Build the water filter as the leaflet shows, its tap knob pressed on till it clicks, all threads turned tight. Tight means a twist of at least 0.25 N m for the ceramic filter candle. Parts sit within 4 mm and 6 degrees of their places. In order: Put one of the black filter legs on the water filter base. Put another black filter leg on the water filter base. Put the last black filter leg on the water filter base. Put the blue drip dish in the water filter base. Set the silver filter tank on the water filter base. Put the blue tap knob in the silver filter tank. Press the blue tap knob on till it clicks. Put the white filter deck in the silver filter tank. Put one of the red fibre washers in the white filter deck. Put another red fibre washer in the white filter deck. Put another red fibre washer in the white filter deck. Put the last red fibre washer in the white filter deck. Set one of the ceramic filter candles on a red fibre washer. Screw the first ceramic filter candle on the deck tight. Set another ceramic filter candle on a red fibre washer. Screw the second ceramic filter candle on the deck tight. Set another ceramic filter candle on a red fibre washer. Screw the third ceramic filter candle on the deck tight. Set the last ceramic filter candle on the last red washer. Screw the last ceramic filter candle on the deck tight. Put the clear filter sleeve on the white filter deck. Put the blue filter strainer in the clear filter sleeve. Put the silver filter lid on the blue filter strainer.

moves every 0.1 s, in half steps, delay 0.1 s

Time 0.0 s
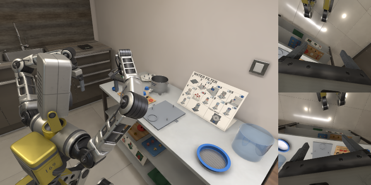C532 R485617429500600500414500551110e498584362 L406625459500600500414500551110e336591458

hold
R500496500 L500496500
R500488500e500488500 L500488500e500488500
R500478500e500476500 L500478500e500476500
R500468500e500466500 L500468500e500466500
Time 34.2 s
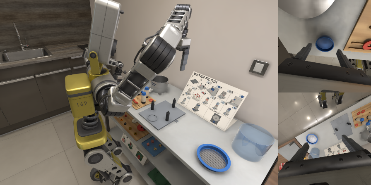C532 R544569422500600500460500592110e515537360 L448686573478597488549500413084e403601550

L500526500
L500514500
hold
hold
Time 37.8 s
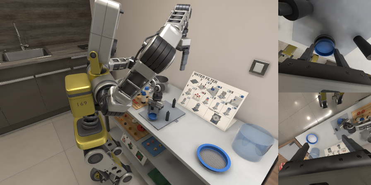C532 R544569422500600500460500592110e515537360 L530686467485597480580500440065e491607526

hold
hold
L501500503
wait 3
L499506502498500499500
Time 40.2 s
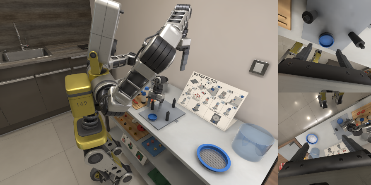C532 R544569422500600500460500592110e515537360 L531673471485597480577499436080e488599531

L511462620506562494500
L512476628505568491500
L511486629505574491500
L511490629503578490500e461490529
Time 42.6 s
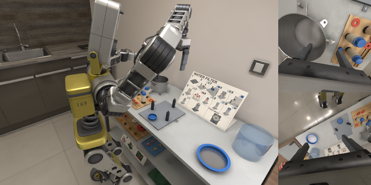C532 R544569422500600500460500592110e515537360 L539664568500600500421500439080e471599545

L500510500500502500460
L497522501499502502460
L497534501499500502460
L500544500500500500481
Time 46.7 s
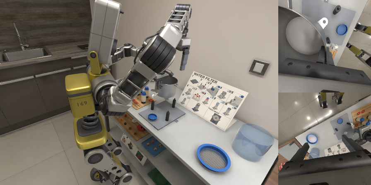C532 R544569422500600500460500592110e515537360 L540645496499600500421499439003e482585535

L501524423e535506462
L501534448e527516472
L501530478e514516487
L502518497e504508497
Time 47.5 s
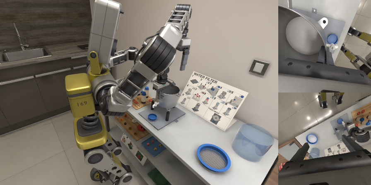C532 R544569422500600500460500592110e515537360 L541653475499600499421499439003e491589526

L499496502502500497500
hold
hold
L503500499504500497500
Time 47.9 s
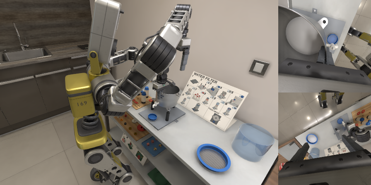C532 R544569422500600500460500592110e515537359 L541653475500600500421500439003e490589527

L504502500
L503500502502498497500
L501498503
hold
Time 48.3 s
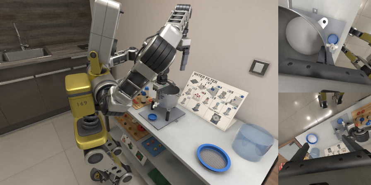C532 R544569422500600500460500592110e515537359 L541654475500600500421500439003e491589526

hold
L501498498
L501500498
L500502500
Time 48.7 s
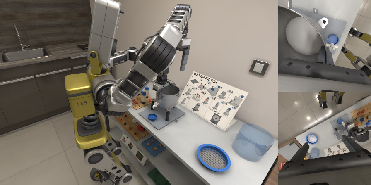C532 R544569422500600500460500592110e515537359 L541654475501600500421501438003e491589527

L500502500
L500508500
L500512500
hold
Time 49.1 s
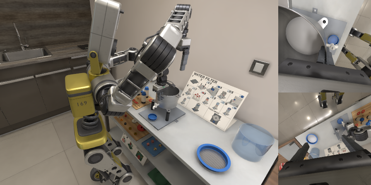C532 R544569422500600500460500592110e515537359 L541656475501600500421501438003e491590527

L502500501
hold
L500496500
L500496500
L500506500
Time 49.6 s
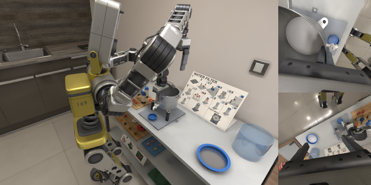C532 R544569422500600500460500592110e515537359 L541657475501600500421501438003e491591526

L500514500
L500510500
L502500501
hold
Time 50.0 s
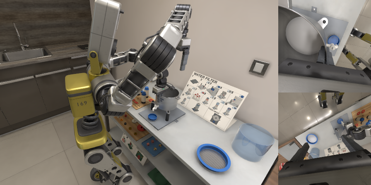C532 R544569422500600500460500592110e515537359 L541660475500600500421500438003e491592526

hold
L502502501500502500539
hold
hold
hold
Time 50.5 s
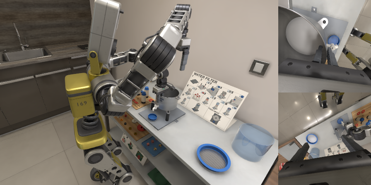C532 R544569422500600500460500592110e515537359 L541660476500600500421500439033e491592526

L498496499
L500476500
L499452502
L498428503
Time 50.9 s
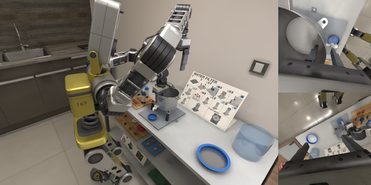C532 R544569422500600500460500592110e515537359 L541659475500600500421500439042e491591526

L496414511500496500500
L484422546501484503500e468454525
L472440583503472504500
L466462607504460505500
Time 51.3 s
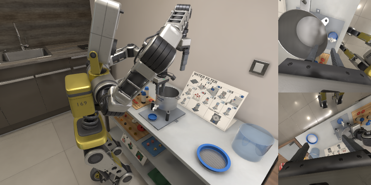C532 R544569422500600500460500592110e515537359 L540643478501600500422501437042e487582529

L461478616503454506500
L459490619503450506500
L459500619505446507500
L459512619504444509500
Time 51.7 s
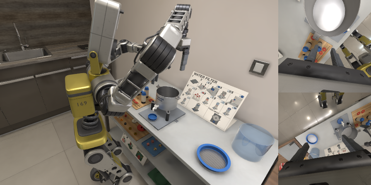C532 R544569422500600500460500592110e515537359 L531635505496600502450500413042e472580542

L461522616501444510500
L461538611501442510500e451516526
L462552605501444510500
L466564598501446507500
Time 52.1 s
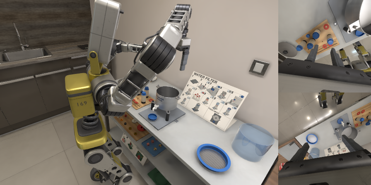C532 R544569422500600500460500592110e515537359 L522640531488599500492499400042e459584549

L470576591501448507500
L472588580500452509500
L477598567499458506500
L485606549498468503500
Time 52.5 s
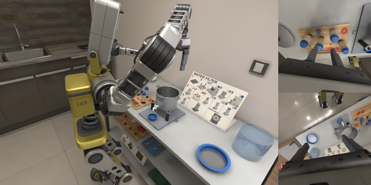C532 R544569422500600500460500592110e515537359 L515657551483598494532499405042e453592553

L489604533499480502500
L496584516502492501500
L500556504
L500528500501500498500
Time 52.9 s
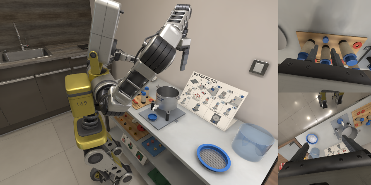C532 R544569422500600500460500592110e515537359 L512678559482598490548500412042e455601552

hold
hold
hold
L504508497
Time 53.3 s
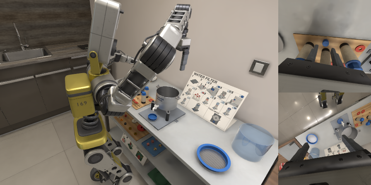C532 R544569422500600500460500592110e515537359 L512682559482598490548500412042e456603552

L504518497
L502530497e512506495
L501536498
L500534500
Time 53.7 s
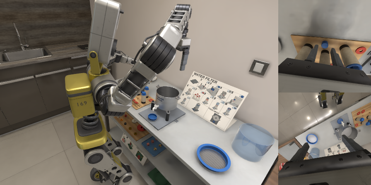C532 R544569422500600500460500592110e515537360 L513686559482598490548500412042e457604551

L497528501
L500514500
L500504500
hold
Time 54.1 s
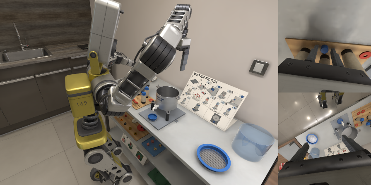C532 R544569422500600500460500592110e515537360 L513692559482598490548500412042e459606550

hold
R500500500500500500460 L500500500500498500460
R500500500500500500460 L500500500500498500460
R500500500500500500460 L500500500500500500460
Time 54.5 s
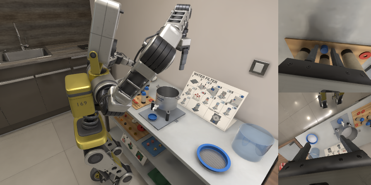C532 R544569422500600500460500592083e515537360 L513692559482598490549500413028e459606550

R500500500500500500460 L500500500500500500490
R500500500500500500463 L500500500500500500490
L500500500500500500490
L500496500
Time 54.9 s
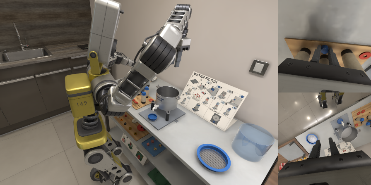C532 R544569422500600500460500592028e515537360 L513692559482598490549500413024e459606550

L500474500
L500446500
L502414497
L504392489499506502500
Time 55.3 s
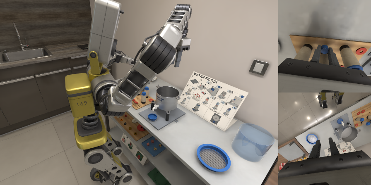C532 R544569422500600500460500592028e515537360 L513683559483598490549500413024e457604551

L508384470499532502500
L510390453499562502500
L516404434499584502500
R503502504500502500500 L522420419500596500500e526456487
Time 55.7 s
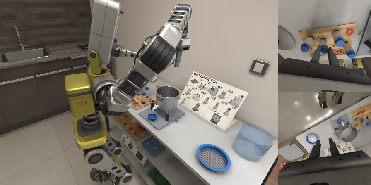C532 R544569422500600500460500592028e515537360 L515658551480598496518500402024e454593552

R511512522499510502500e520508518 L523438410500598500500
R521522544499520502500e531508540 L523454405499598502500
R532534570500536504500e528504566 L525466406499600502500
R538544588499550506500e525504587 L525472406499600502500
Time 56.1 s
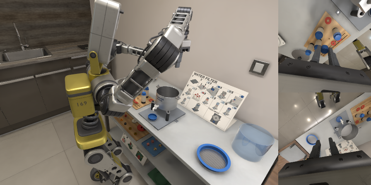C532 R546572427499600500467500595028e518538364 L519646533482598510453500412024e461585549

R543548595500558509500e525510599 L525474406500600500500
R544550598501566510500e524520600 L525476406500600500500
R543550599501572510500 L525480404499600502500
R545548600504574509500e532548595 L526482400497600501500
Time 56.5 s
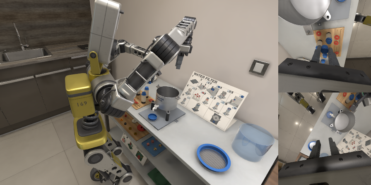C532 R555582447492600501511500599028e524541385 L525640512494598521404500471024e470581543

R547550601507574508500 L527482394497600501500
R545552600507576508500 L530482388500600500500
R542558597508576507500e518576588 L529492386500592500500
R542568589509574505500e517580573 L526508391498580499500
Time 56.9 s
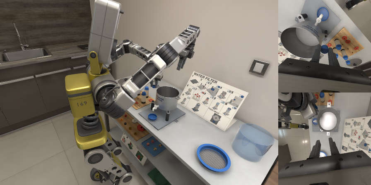C532 R565593469488599510563500578028e530553407 L531636488509598519411499546024e481578534

R538584576509568505500e513570546 L520540422498552499500
R531596563510564503500e515550522 L511570460498524499500
R526606549508558502500e521540495 L503588486500508500500
R518610533506548501500 L499588497500502500500
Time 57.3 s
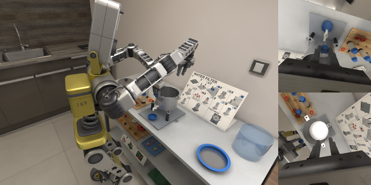C532 R573614488493597522595500531028e533569419 L535647471516598513438500579024e490583526

R514608519505528498500 L499566502
R508602511 L499540502
R502578505 L500516500
R502552501502500501500 L500504500
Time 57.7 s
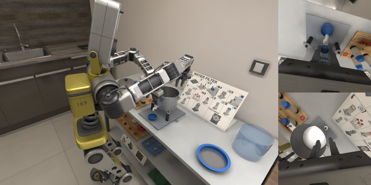C532 R575637492497597525599500514028e537577417 L535660471516598513439500579024e492590525

R501526498
hold
hold
hold
hold
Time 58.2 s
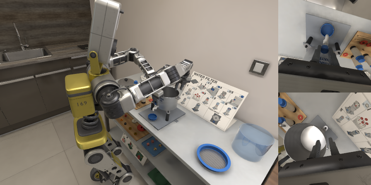C532 R576642492497596526599500514028e539580417 L535660471516598513438500579024e492591525

R501508503498500499500
R501520503
R501538503
R500550500
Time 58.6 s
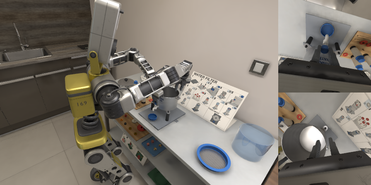C532 R576645492497597526599499514028e538582418 L535660471516598513438500579024e492591525

R500548500
R501536498
R500520500
hold
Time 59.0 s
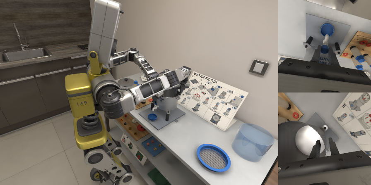C532 R576655492497597526599500514028e539587418 L535660471516598513438500579024e492590525

R500500500
hold
R500498500500500500472
hold
R500500500
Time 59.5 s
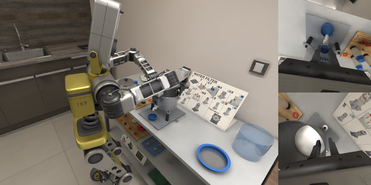C532 R576655492497597526599500514011e539587418 L535660471516598513438500579024e492590525

hold
hold
R500504500
R500506500
R500508500
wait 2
L497502501501502498500
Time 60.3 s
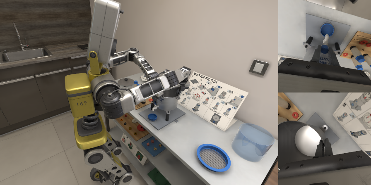C532 R576655492497597525599500513005e539587419 L535660471517598513438500579024e492590525

L496504503
L499504502503502499500
L500504500
L500504500500500500500
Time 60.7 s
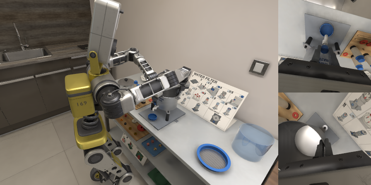C532 R576655492497597525599500513005e539587419 L534660471518597514439499580024e492591525

L500506500
L500516500
L500524500
L500522500
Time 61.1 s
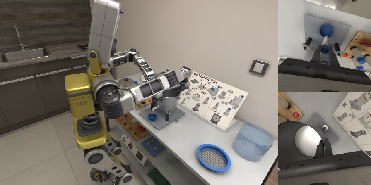C532 R576655492497597525599500513005e539587419 L534663471518597514439499580024e492592525

L502518501
L502520501
L502524501
L501526503
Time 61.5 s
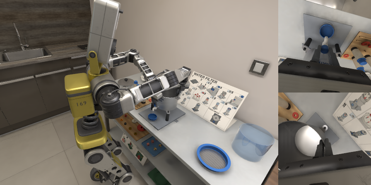C532 R576655492497597526599500513005e539588419 L534664471518597515439500580024e492593525

L501526503
hold
hold
hold
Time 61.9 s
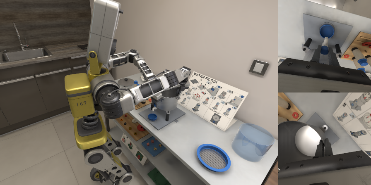C532 R576655492497597526599500513005e539588419 L534665471519597514439500580024e492593525

L499510502
L497502501
L498498499
L500496500
hold
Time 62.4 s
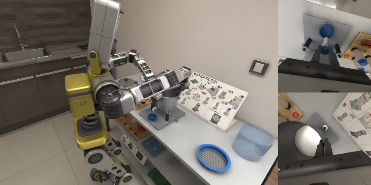C532 R576655492497597525599500513005e539588419 L534665471518597514439500580024e492593525

hold
hold
L500492500
L500484500
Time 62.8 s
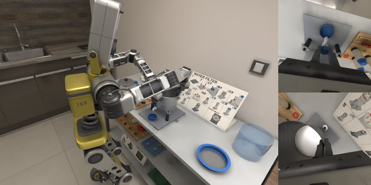C532 R576655492497597525599500513005e539587419 L534665471518597514439499580024e492593525

L500482500
L500486500
L500498500
L502510501
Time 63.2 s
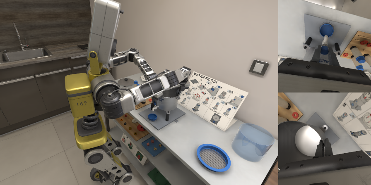C532 R576655492497597525599500513005e539588419 L534661471518597514439499580024e492591525

L502518501
L500518500
L500512500
L500508500
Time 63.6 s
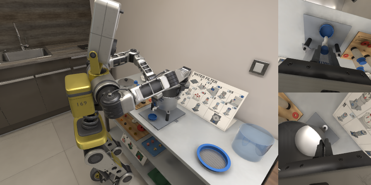C532 R576655492497597525599500513005e539587419 L534664471518597514439500580024e492593525

hold
hold
hold
L500500500500500500516
hold
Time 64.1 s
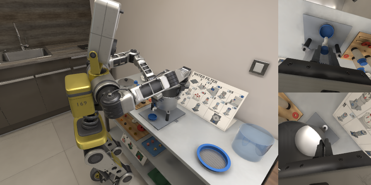C532 R576655492497597525599500513005e539587419 L534665471518597514439499580024e492593525

hold
hold
L502490501
L502472501
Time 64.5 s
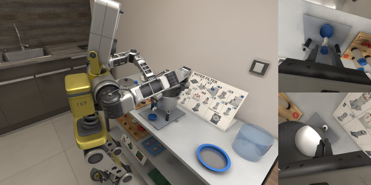C532 R576655492497597525599500513005e539587419 L534665471518597514439499580040e492593525

L503468502
L509480505
L508492507
L504498505
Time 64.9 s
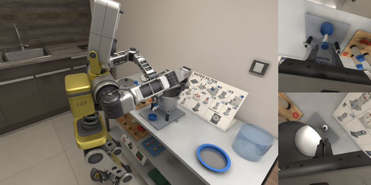C532 R576655492497597525599500513005e539588419 L535660471518597514439500580040e492590526

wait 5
L502502501
hold
hold
hold
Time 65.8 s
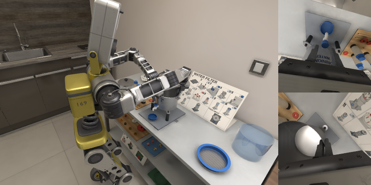C532 R576655492497597525599500513005e539587419 L536659472518597514439499580040e491590526

L500500500500500500460
hold
hold
hold
L502504501
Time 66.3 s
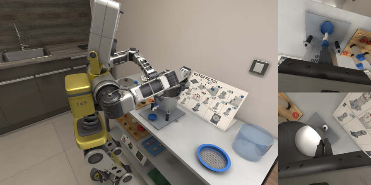C532 R576655492497597525599500513005e539588419 L535659472518597514439499580000e491590526

L500512500
L500518500
L503520499
L502526501
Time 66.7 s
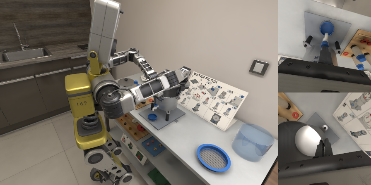C532 R576655492497597525599500513005e539588419 L536660472518597514439500580000e491591526

L503534502
L505538503
R502510501 L505536503
L505526503
